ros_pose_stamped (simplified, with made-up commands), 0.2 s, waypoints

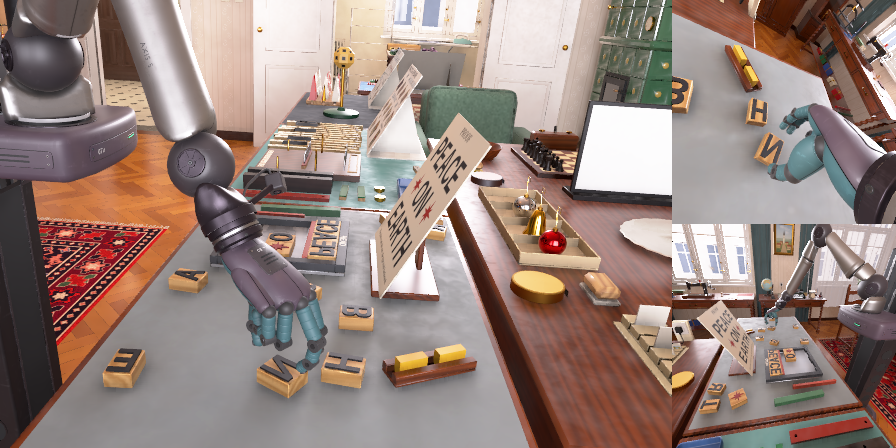R 506 -342 53, 0 0 -100, 85 -52 0, 59, tips 15 10 124, 23 84 125, 6 84 125, -10 40 66, -22 39 60. Base. Camera 579 -901 434, -3 93 -36, 100 5 5
pose: {position: {x: 0.5059, y: -0.3421, z: 0.0528}, orientation: {x: -0.871, y: -0.491, z: 0.000, w: 0.002}}
gripper: {position: 0.0590}
thumb: {thumb_x: 0.0145, thumb_y: 0.0099, thumb_z: 0.1243}
index: {index_x: 0.0235, index_y: 0.0838, index_z: 0.1254}
middle: {middle_x: 0.0060, middle_y: 0.0841, middle_z: 0.1255}
ring: {ring_x: -0.0102, ring_y: 0.0400, ring_z: 0.0662}
little: {little_x: -0.0216, little_y: 0.0388, little_z: 0.0596}
base: {forward: 0.0000, left: 0.0000, turn_left: 0.000}

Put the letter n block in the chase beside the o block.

pose: {position: {x: 0.5059, y: -0.3409, z: 0.0371}, orientation: {x: -0.871, y: -0.491, z: 0.000, w: 0.002}}
gripper: {position: 0.0593}
thumb: {thumb_x: 0.0146, thumb_y: 0.0106, thumb_z: 0.1243}
index: {index_x: 0.0235, index_y: 0.0840, index_z: 0.1254}
middle: {middle_x: 0.0060, middle_y: 0.0842, middle_z: 0.1255}
ring: {ring_x: -0.0103, ring_y: 0.0400, ring_z: 0.0656}
little: {little_x: -0.0213, little_y: 0.0388, little_z: 0.0597}
base: {forward: -0.0001, left: -0.0001, turn_left: 0.000}
